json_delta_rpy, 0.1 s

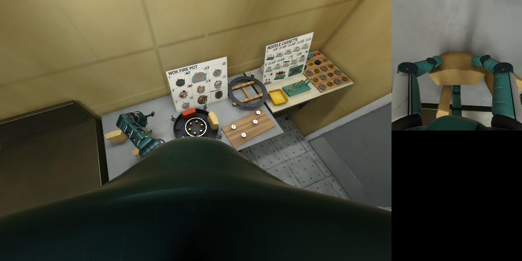R 475 325 93, 0 0 -100, -100 8 0, 68, tips 0 -42 152, 36 21 152, -37 21 152. Base. Camera 90 -1 912, 41 -1 -91, -2 -100 0

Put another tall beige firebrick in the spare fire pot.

{}
